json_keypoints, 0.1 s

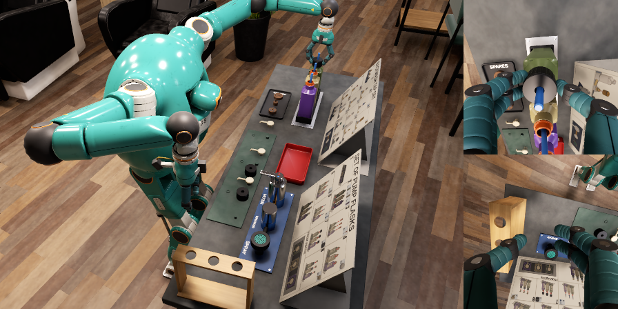R 269 -434 1092, 0 0 -100, -26 97 0, 36, tips 0 -27 145, 12 26 147, -12 26 147. L 463 542 996, -4 2 -100, 99 -14 -4, 34, tips 0 26 145, 12 -24 146, -12 -25 146. Base. Camera 572 -1028 1866, -22 69 -69, 95 31 0
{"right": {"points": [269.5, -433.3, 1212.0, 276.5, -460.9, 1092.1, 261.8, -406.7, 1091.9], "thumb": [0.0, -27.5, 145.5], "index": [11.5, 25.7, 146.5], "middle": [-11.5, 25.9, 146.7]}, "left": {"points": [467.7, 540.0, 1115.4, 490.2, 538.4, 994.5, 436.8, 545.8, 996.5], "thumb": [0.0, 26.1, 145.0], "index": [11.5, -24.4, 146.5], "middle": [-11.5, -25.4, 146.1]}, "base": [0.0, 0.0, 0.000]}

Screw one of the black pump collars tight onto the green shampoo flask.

{"right": {"points": [269.6, -433.5, 1211.9, 276.6, -460.9, 1092.0, 262.0, -407.0, 1091.9], "thumb": [0.0, -27.3, 145.5], "index": [11.5, 25.8, 146.5], "middle": [-11.5, 26.1, 146.6]}, "left": {"points": [467.0, 537.8, 1114.4, 480.8, 531.6, 993.8, 447.0, 551.0, 995.3], "thumb": [0.0, 7.5, 138.7], "index": [11.5, -8.5, 141.4], "middle": [-11.5, -9.7, 141.4]}, "base": [-0.1, -0.1, 0.000]}
